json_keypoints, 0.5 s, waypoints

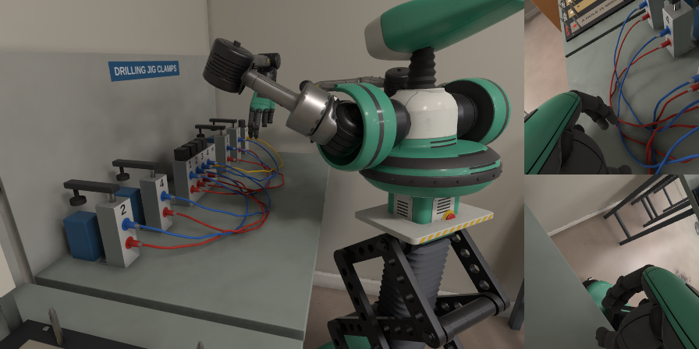R 526 -54 996, -6 30 -95, -40 -88 -26, 25, tips 15 27 124, 24 66 126, 7 67 125, -10 40 66, -21 39 60. L 413 274 1097, 22 -1 -97, 83 -52 19, 55, tips 15 -12 124, 23 -81 125, 6 -82 125, -10 -40 66, -21 -39 59. Base. Camera -484 670 1310, 85 -40 -35, -43 -90 0
{"right": {"points": [532.9, -90.8, 1110.3, 534.6, -34.7, 1001.9, 516.8, -74.0, 990.4], "thumb": [15.2, 27.0, 124.2], "index": [23.7, 66.4, 125.7], "middle": [6.6, 66.7, 125.1], "ring": [-10.0, 40.1, 65.9], "little": [-21.4, 38.6, 59.6]}, "left": {"points": [385.8, 275.2, 1213.5, 443.7, 255.2, 1103.8, 381.5, 293.6, 1089.3], "thumb": [14.5, -12.1, 124.0], "index": [23.4, -81.2, 125.4], "middle": [6.1, -82.0, 125.0], "ring": [-9.6, -40.1, 65.7], "little": [-21.2, -39.3, 59.3]}, "base": [0.0, 0.0, 0.000]}

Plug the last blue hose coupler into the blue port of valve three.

{"done": true}
